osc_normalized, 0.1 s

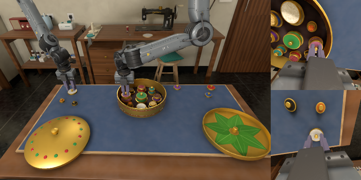R 46 -356 45, 0 0 -100, -1 -100 0, 28. L 117 -22 66, 0 0 -100, 0 -100 0, 11. Base. Camera 793 72 596, -80 -5 -60, -4 100 -3

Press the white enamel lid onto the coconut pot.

[-0.001, -0.002, -0.018, 0.000, 0.000, 0.000, 0.40, -0.001, 0.005, -0.019, 0.000, 0.000, 0.000, 0.99, 0.000, 0.000, 0.000]
